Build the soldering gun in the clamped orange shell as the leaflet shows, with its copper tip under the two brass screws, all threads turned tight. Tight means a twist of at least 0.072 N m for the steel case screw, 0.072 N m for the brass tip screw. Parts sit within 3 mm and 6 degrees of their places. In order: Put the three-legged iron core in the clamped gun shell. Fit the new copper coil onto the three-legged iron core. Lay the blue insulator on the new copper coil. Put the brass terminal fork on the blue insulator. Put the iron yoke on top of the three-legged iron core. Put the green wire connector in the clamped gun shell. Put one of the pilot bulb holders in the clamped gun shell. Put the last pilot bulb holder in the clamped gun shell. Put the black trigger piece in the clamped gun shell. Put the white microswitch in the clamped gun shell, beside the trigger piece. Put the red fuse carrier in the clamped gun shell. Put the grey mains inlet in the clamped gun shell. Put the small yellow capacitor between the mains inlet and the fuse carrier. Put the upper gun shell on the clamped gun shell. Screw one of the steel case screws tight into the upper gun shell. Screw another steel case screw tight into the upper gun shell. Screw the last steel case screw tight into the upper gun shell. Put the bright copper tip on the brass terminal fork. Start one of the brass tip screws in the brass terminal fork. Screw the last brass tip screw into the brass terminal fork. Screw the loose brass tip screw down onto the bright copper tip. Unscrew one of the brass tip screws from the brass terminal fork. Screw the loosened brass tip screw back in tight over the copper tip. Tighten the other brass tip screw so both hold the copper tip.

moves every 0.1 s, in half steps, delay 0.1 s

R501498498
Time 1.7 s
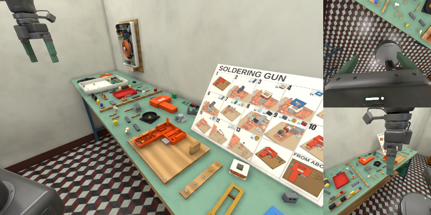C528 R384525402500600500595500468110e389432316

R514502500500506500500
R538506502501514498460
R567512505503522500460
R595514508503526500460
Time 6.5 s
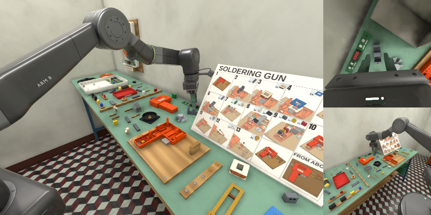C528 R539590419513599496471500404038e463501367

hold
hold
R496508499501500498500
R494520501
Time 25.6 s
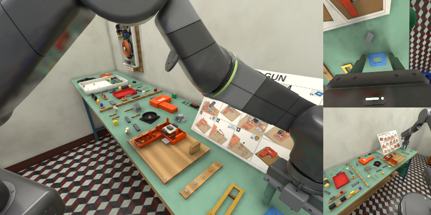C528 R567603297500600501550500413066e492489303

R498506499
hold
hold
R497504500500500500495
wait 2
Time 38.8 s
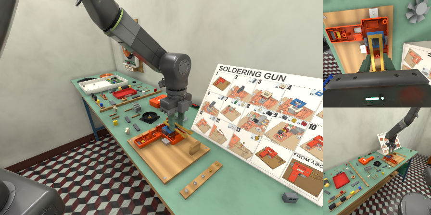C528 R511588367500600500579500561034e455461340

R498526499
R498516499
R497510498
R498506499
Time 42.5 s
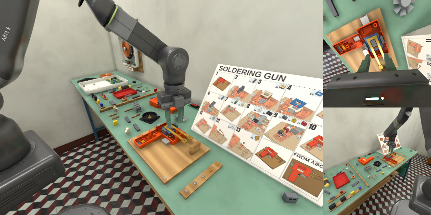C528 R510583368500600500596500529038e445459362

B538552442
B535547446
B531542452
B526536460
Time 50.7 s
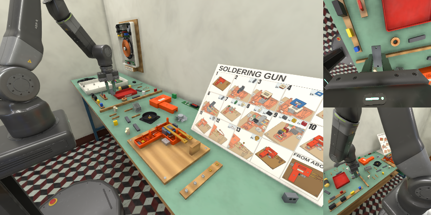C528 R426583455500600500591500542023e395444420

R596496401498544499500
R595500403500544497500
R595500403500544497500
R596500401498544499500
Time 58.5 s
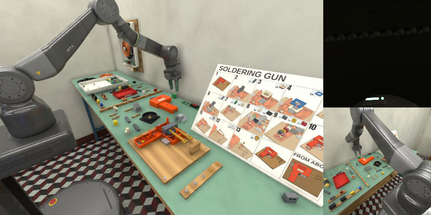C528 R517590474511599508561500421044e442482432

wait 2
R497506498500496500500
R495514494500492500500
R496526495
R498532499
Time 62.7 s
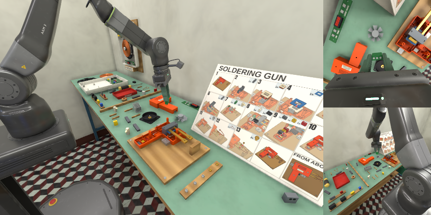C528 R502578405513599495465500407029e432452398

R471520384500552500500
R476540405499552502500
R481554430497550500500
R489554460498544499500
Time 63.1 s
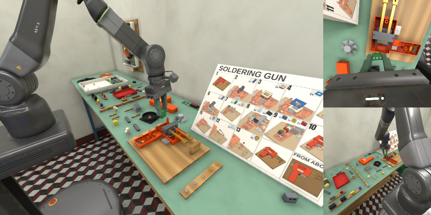C528 R498585384510599490432500427029e437454390

R493544483500536500500
R496524495500520500500
hold
hold
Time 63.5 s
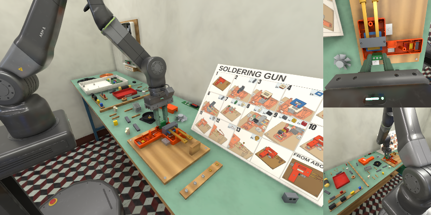C528 R497592382508599489421500439029e441457391

hold
R497498500
hold
R497498500
R496498502
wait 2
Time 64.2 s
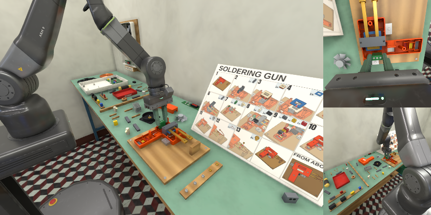C528 R497592382508599489421500439029e441457391

hold
R500504500
R500508500498500499500
R497512500
R497512500
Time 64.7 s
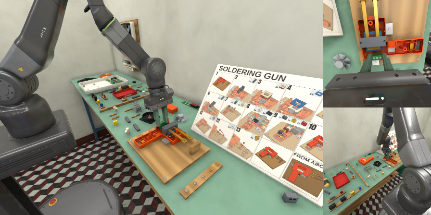C528 R497593382508599488421499439029e442458391

R497512500
R498512499
R498516499
R498520499
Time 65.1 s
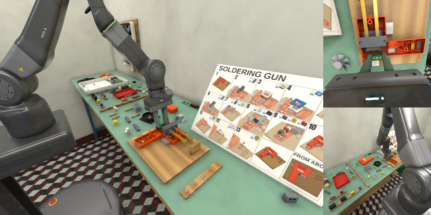C528 R497594382509599488421500439029e442459392

hold
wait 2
R497516500
R497520500
R497524500
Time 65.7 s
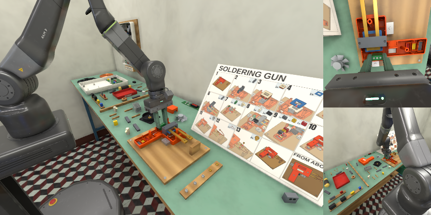C528 R497595382509599488421500439029e443460392

R497526500
R498528499
hold
hold
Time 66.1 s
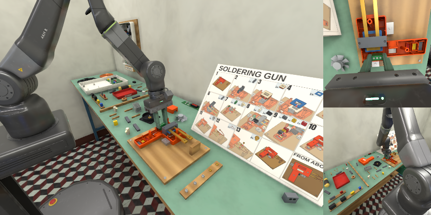C528 R497595382509599488421500439029e443460392

hold
R497512500
R497502500502500501510
R497498500502500501505
hold
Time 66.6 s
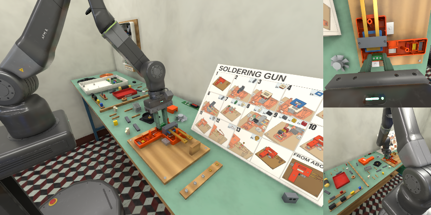C528 R497595382509599488421500439029e443459392

hold
hold
hold
hold
hold
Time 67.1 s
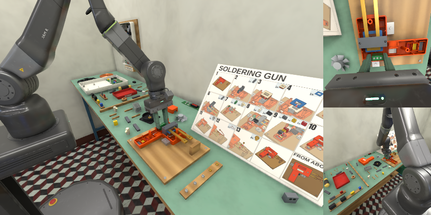C528 R497595382509599489421500439033e443459392

R496488499
R496476499
R496458499
R494450501500498500506
R477452501502490501500
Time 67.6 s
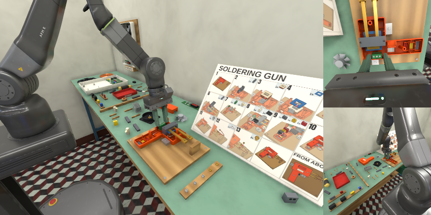C528 R497589382509599489421500438034e438455390

R451462500502478504500
R421476498504466505500
R398486499505460506500
R384496499507458507500
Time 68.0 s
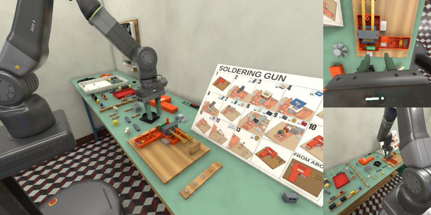C528 R485583382508599492434500425040e427446388

R385506497506458509500
R399518498504458508500
R418528499504458508500
R447534499504464508500
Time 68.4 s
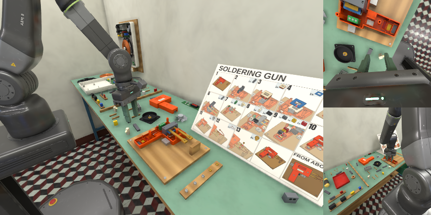C528 R463585381504600498460500408040e421443387

R473532500503472507500
R490520500501484506500
hold
R498500499500498500500
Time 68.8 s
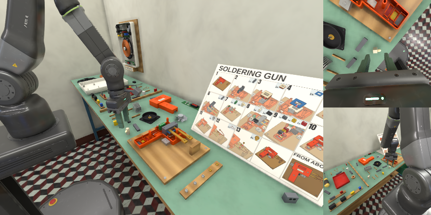C528 R457590381500600500477500403040e425445388

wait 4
R499500502
hold
R500500500
hold
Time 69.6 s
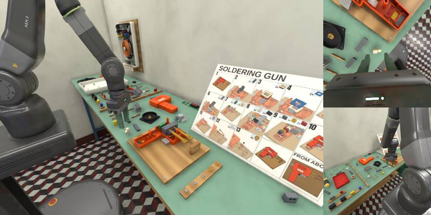C528 R458590381500600500478500403040e425445388

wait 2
R500508500500502500500
R500516500500504500500
R500526500
R498532499
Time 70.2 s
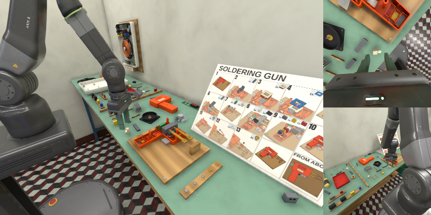C528 R458593381500600500476500403040e429448389

R498528499
R497518500
R497510500
R497508500
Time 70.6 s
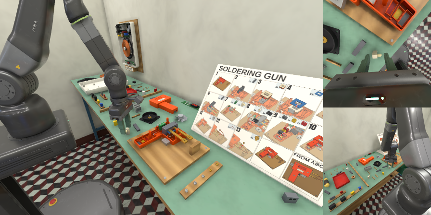C528 R458598381500600500476500403040e433451390

hold
hold
R498498499500500500495
hold
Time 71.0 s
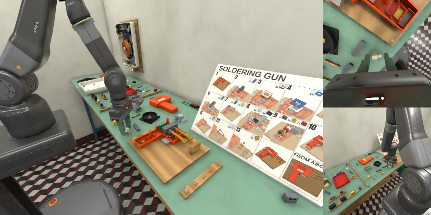C528 R458599381500600500476500403040e434452390

hold
R499500502500500500495
hold
R498498499500500500495
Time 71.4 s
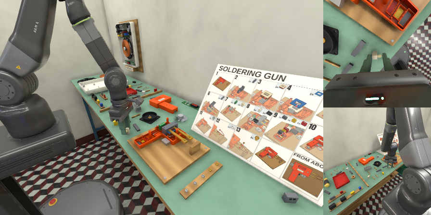C528 R458599381500600500476500403030e434452390

R498498499
R498498499500500500495
hold
hold
hold
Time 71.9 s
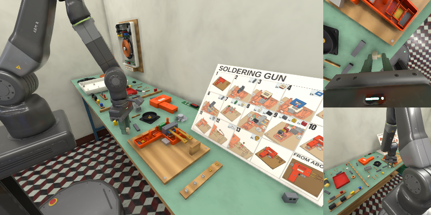C528 R458599381500600500476500403026e434452390

R497500500498500499504
hold
hold
hold
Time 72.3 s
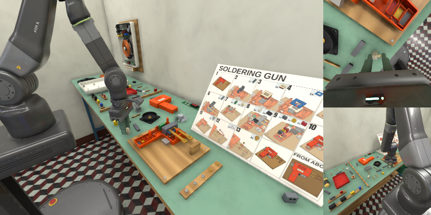C528 R458599381500600499476499403026e434452391

R500490500
R500480500
R497466500
R497456500
R497446500
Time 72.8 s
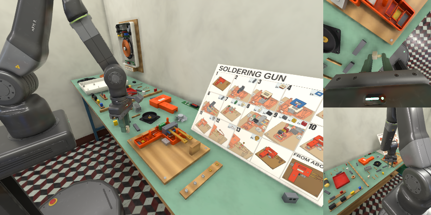C528 R458594381500600499476499403026e428447389

R501440498500498500500
R513442492500488500500
R530452485502476501500
R563464473500464500500
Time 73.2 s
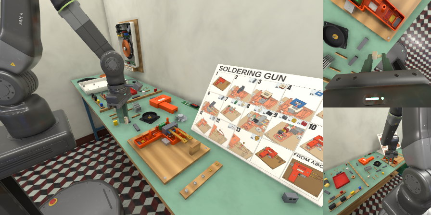C528 R460582380500600500482500402026e418441384

R591474461500458500500
R604486453500456500500
R608496451500454500500
R609502452498454499500
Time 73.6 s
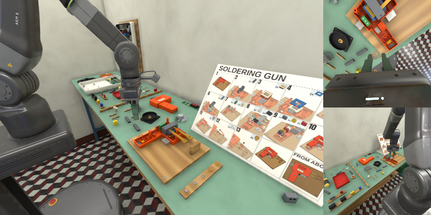C528 R479578372500600500512501401026e427445379

R608506454500454497500
R596514457500454497500
R580524463500456500500
R553530476500462500500
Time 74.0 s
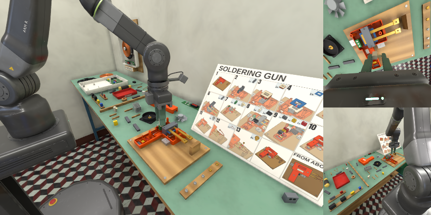C528 R501580362500600500545500411026e441455375

R527530490500468497500
R507518497500482497500
hold
hold
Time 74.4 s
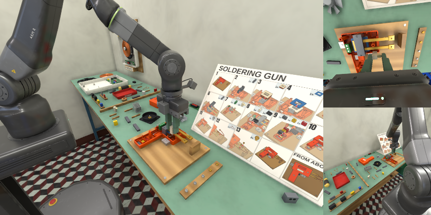C528 R507585360500600500561500421026e445459374

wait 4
R497496500
hold
hold
hold
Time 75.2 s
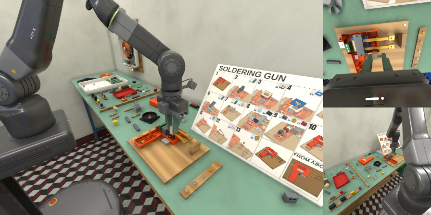C528 R507585360500600500561500420026e445459374

R496512502
R496524502
R497534500
R498538499
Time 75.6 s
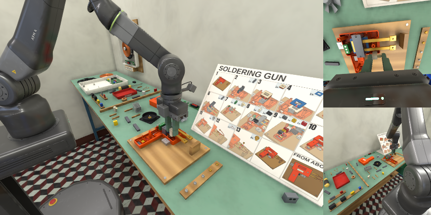C528 R507590360500600500561500420026e447461374

R497530500
R497518500
R497510500
R497508500
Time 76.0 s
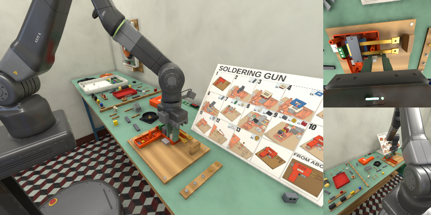C528 R507595360500600500560500420026e450464374

hold
R497500500
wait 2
R497500500500500500510
R497500500500500500504
hold
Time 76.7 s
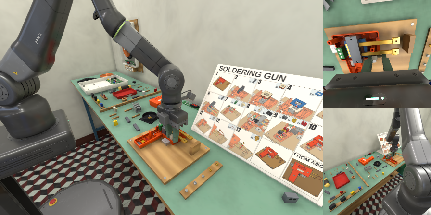C528 R507595360500600500560500420026e451464374

hold
hold
hold
hold
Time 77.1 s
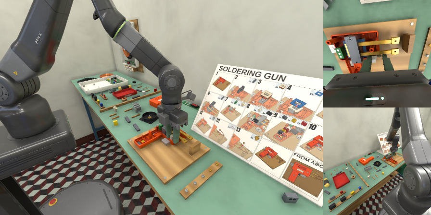C528 R507596360500600500561500420029e451464374

hold
R498488503
R498476503
R496456502
R494446505500498500510
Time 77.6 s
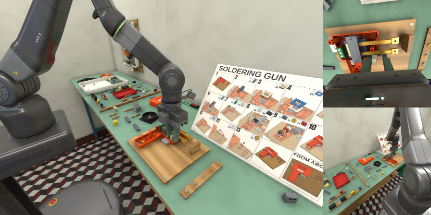C528 R507593360500600500561500420030e448462374

R478452521500494500500
R457462543500490500500
R432474569500488500500
R415486587500488500500
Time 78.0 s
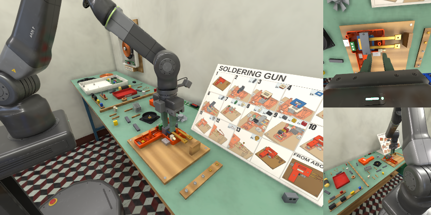C528 R501583366500600500565500424035e439454379

R406494596500488500500
R405496597500486500500
R405498597502486501500
R405498597502488501500
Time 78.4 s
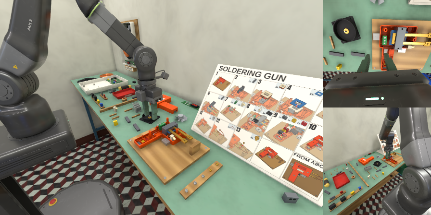C528 R481582386500600499572499430040e427447390

R405500597502488501500
R405498597500486500500
R405498597500486500500
R405500597502488501500
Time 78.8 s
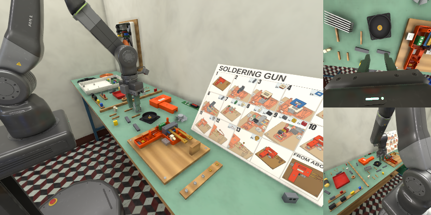C528 R461582407500600499578499437040e414443400

R406500596502488501500
R406504596502486501500
R412514590502486501500
R424524581502488501500
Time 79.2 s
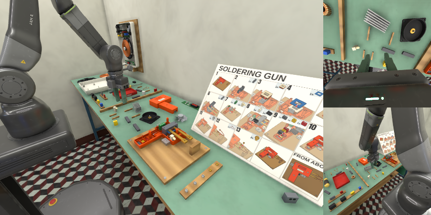C528 R441583426500600499584499445040e403442411

R449534555502488501500
R472536529502488501500
R489524512502492501500
R498508503
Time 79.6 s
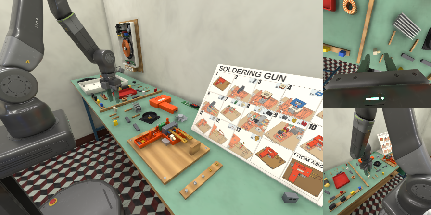C528 R431590436500600500588500453040e401445420

hold
hold
hold
hold
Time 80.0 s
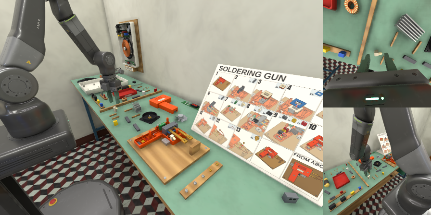C528 R431590437500600500588500453040e401446420

R501500498
R502500497
hold
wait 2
R500508497
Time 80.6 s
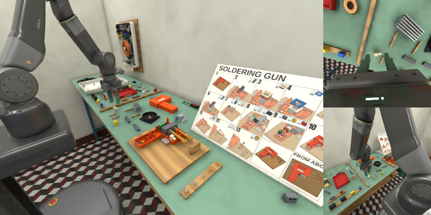C528 R431590436500600500588500453040e402446420

R499516494
R501526496
R501530498
R500528497
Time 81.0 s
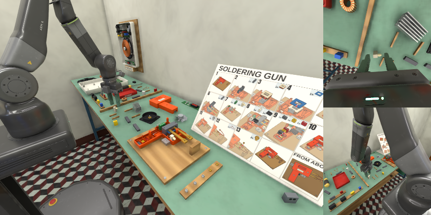C528 R431596436500600500588500453040e405449424

R500520497
R498512499
R500506500
R498502499
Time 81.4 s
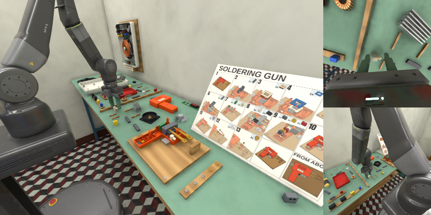C528 R431599436500600500588500453040e406452427

hold
R500500497500500500495
hold
hold
R498498499
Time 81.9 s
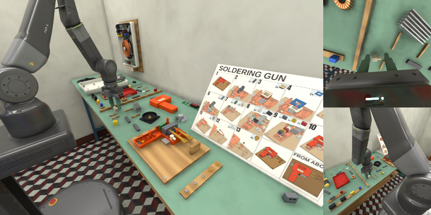C528 R431599436500600500588500453040e407452427

R498498499501500498495
hold
R498498499500500500495
hold
